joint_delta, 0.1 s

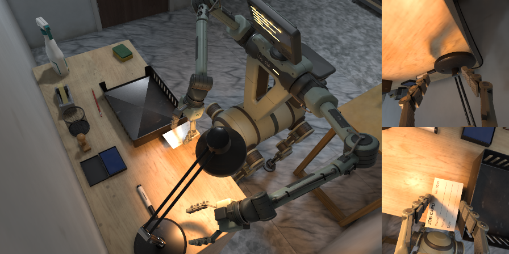R joints 132 2 -124 82 -56 64 -120, 597 64 904, 28 2 -96, 6 -100 0, 75. L joints -52 125 40 74 140 -39 -31, 742 383 899, 63 -35 -69, 44 90 -6, 82. Torso joints 241. Camera 929 549 1762, -36 -46 -81, -85 53 8

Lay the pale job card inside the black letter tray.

R510500509484514522487498 L501500500500500500500500
